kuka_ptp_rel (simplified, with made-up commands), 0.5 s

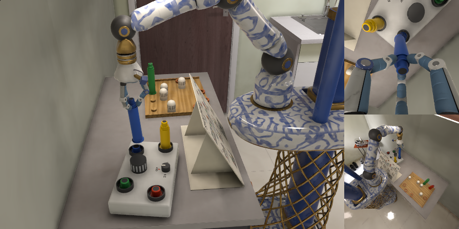R joints -21 36 -13 75 8 70 4, 585 122 1057, 0 0 -100, 100 6 0, 22, tips 0 -18 145, 17 10 146, -18 10 146. Torso joints 576. Base. Camera 494 1039 1552, -4 -86 -51, -100 6 -3

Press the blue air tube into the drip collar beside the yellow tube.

PTP_REL {A1 -0.48, A2 0.49, A3 0.14, A4 -0.11, A5 0.00, A6 -0.39, A7 0.60}
GRIP(7.8)
